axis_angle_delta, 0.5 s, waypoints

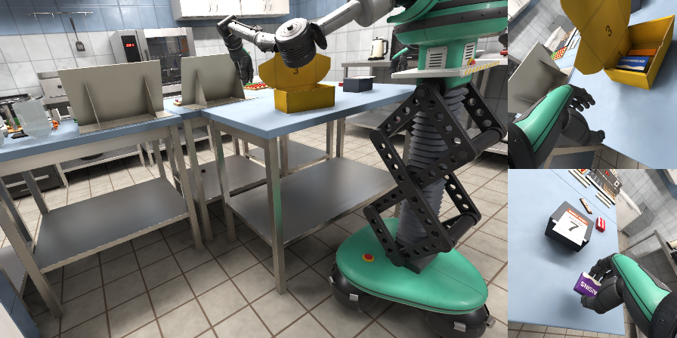R 359 -452 940, 0 -2 -100, 97 -24 0, 37, tips 16 18 124, 21 71 125, 4 71 125, -13 70 122, -28 67 109. L 541 366 1014, 0 0 -100, -62 78 -1, 56, tips 15 -11 125, 21 -82 125, 4 -82 125, -13 -83 122, -28 -85 109. Base. Camera -406 992 1117, 77 -50 -40, -58 -81 -9

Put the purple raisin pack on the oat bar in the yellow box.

right position: 1.6 19.9 2.9; rotation: 0.01 0.00 1.00 31.6; gripper: 2.3; thumb: -0.1 1.2 -0.2; index: 0.0 -0.7 -0.2; middle: 0.0 -0.3 -0.1; ring: 0.0 -0.2 -0.1; little: 0.0 0.0 0.0
left position: 0.0 -0.1 0.0; gripper: 5.6; thumb: 0.0 0.0 0.0; index: 0.0 0.0 0.0; middle: 0.0 0.0 0.0; ring: 0.0 0.0 0.0; little: 0.0 0.0 0.0
base: 0.0 0.0 0.0
